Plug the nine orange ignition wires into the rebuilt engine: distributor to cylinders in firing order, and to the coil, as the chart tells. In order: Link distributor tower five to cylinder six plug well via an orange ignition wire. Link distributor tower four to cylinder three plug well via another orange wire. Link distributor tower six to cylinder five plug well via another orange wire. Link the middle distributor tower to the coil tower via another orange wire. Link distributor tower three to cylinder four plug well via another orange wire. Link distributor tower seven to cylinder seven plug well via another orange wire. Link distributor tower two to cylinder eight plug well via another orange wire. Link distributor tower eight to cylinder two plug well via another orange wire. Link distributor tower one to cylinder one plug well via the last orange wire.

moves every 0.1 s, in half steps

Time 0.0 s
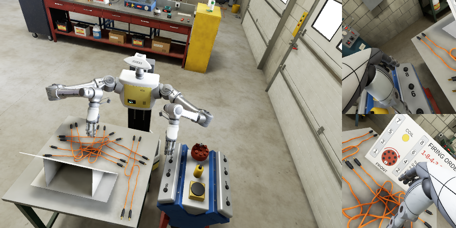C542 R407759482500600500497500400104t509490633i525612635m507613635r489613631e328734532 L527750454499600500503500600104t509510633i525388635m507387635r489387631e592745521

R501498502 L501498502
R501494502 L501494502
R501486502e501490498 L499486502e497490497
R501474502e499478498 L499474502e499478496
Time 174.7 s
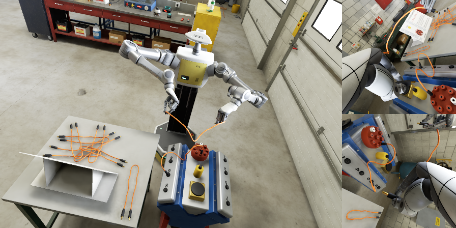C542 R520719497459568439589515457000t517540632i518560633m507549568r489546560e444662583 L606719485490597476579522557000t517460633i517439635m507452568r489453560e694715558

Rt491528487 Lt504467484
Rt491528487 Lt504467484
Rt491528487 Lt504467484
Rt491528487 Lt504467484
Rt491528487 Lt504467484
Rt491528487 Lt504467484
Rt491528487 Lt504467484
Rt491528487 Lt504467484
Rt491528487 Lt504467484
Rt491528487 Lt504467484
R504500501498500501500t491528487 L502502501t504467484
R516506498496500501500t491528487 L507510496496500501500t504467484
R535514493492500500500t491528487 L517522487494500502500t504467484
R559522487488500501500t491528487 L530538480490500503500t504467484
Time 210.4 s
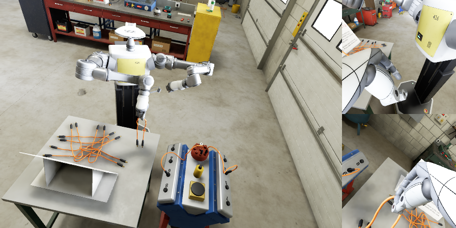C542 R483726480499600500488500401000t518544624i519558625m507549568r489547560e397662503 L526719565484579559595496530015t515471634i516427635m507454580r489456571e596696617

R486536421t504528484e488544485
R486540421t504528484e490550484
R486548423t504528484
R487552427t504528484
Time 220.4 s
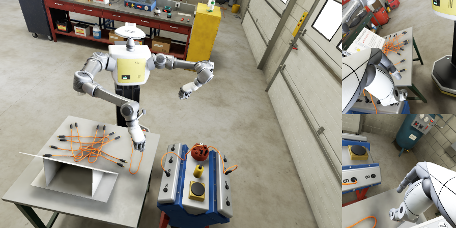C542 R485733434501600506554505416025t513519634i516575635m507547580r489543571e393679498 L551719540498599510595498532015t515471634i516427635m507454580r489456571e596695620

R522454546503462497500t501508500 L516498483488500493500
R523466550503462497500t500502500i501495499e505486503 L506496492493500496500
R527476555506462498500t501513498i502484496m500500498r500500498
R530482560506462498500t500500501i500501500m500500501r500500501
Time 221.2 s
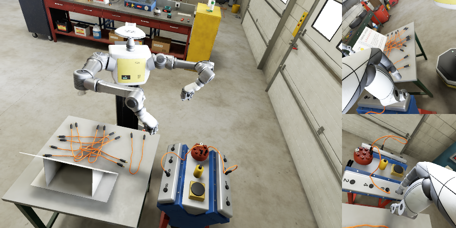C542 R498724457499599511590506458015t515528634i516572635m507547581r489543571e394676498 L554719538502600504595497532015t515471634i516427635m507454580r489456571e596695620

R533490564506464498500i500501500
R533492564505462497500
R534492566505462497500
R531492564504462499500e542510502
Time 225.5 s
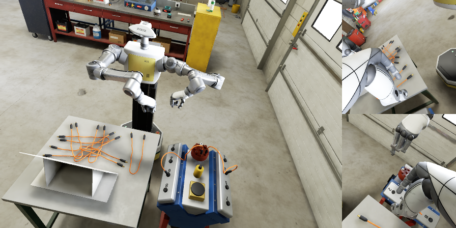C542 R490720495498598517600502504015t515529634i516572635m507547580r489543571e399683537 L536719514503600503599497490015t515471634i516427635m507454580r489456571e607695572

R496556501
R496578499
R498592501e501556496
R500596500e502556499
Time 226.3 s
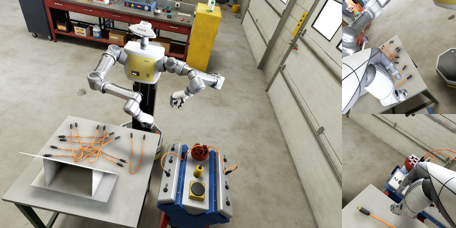C542 R490756493498598518600502504015t515529634i516572635m507547580r489543571e399703536 L535719514503600503599497490015t515471634i516427635m507454580r489456571e607695572

R498598499
R498598501e517560508
R498594501498502499500e518550506
R498586501
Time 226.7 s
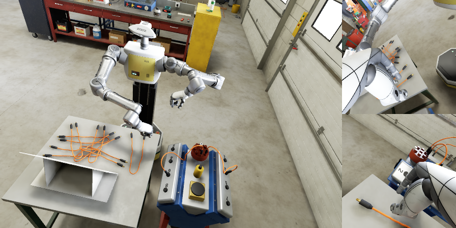C542 R490777493498598518600501503015t515529634i516572635m507547580r489543571e401715538 L535719514503600503599497490015t515471634i516427635m507454580r489456571e607695572

R498566501
R499542502
R499518504
R497504503
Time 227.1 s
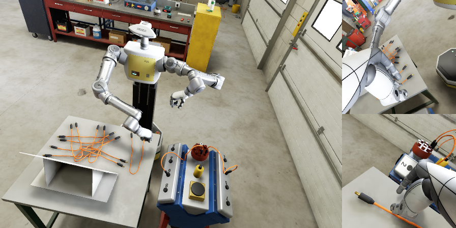C542 R490787492498598517600501503015t515529634i516572635m507547580r489543571e403721539 L535719514503600503599497490015t515471634i516427635m507454580r489456571e607695572

R497498503500500500500
hold
hold
R496500509
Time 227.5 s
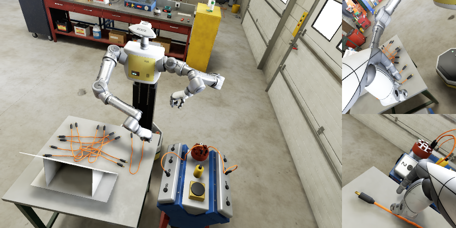C542 R490787492498598517600501503015t515529634i516572635m507547580r489543571e403721539 L535719514503600503599497490015t515471634i516427635m507454580r489456571e607695572

R495506520
R490514534500502500500
R489520546
R487524553499504498500
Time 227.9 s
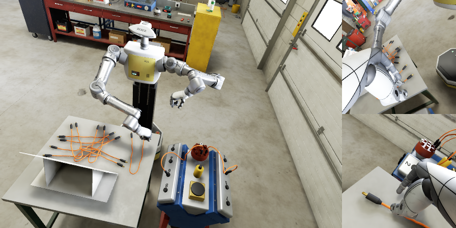C542 R489790498498598517600501502015t515529634i516572635m507547580r489543571e397723540 L535719514503600503599497490015t515471634i516427635m507454580r489456571e607695572

R489526554e463512510
R491528546500502500500e475512508
R495528534
R496528524
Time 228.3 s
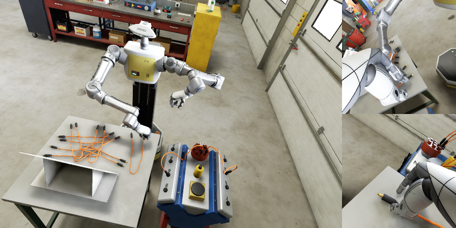C542 R487796506499599517600501500015t515529634i516572635m507547580r489543571e391726542 L535719514503600503599497490015t515471634i516427635m507454580r489456571e607695572

R497524513
R498516507
R499508504
hold
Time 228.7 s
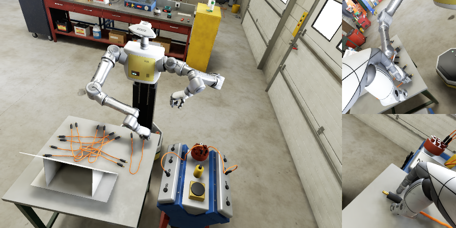C542 R487800508499598517600501500015t515529634i516572635m507547580r489543571e391728542 L535719514503600503599497490015t515471634i516427635m507454580r489456571e607695572

hold
hold
R499500502
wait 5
Rt501504500i500497500
Rt501505500i500496500
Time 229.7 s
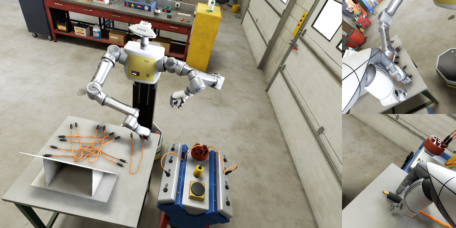C542 R487801509499599517600501500013t515530634i517571635m507547580r489543571e391728542 L535719514503600503599497490015t515471634i516427635m507454580r489456571e607695572

Rt501505500i500496500
Rt501504500i500495500
Rt500504500i500495500
Rt501504500i501495500
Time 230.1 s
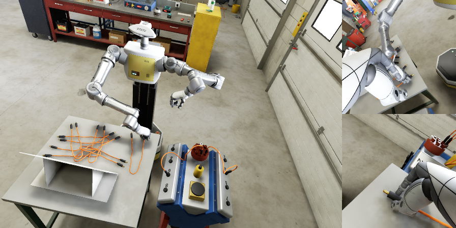C542 R487801509499599517600501500005t516535634i517566636m507547580r489543571e391728542 L535719514503600503599497490015t515471634i516427635m507454580r489456571e607695572

Rt501504500i501495500
Rt501505498i501494498
Rt502519493i503481492m500500497r500500497
Rt503531486i505470485
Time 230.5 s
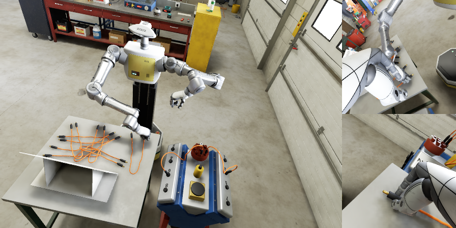C542 R487801509499598517600501500002t516537634i517563635m507547580r489543571e391728542 L535719514503600503599497490015t515471634i516427635m507454580r489456571e607695572

Rt504535484i506468483m500500496r500500497
Rt504533484m500500497r500500497
Rt502524490i504475489m500500497r500500497
Rt501515494i502483493m500500497r500500497
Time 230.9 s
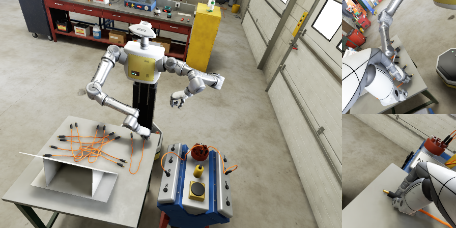C542 R487801509499598517600501500000t517541633i517562635m507547575r489544566e391728542 L535719514503600503599497490015t515471634i516427635m507454580r489456571e607695572

Rt500511496i502487495m500500497r500501497
Rt500512496m500500497r500501497
Rt501513496m500500497r500501497
Rt501513496m500500497r500501497
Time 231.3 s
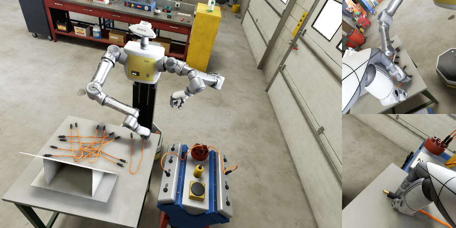C542 R487801509499598517600501500000t517539633i517562635m507548572r489545563e391728542 L535719514503600503599497490015t515471634i516427635m507454580r489456571e607695572

R499494504t501514495m500500497
R499490504t501514495m500501497r500501498
R497478503t501514495r500501499
R497464503t501514495
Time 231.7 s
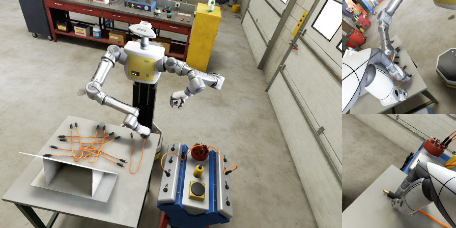C542 R487799509499599517600501500000t517539633i517562635m507549568r489546560e390727542 L535719514503600503599497490015t515471634i516427635m507454580r489456571e607695572

R499458502t501514495
R499464502t501514495
R499478502t501513495
R499490502t501513495
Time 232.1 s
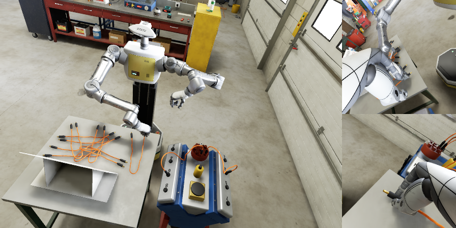C542 R487792509499599517600501500000t517539633i517562635m507549568r489546560e389724541 L535719514503600503599497490015t515471634i516427635m507454580r489456571e607695572

Rt501513495
Rt501514495
Rt501514495
Rt501514495
R499502502t501514495
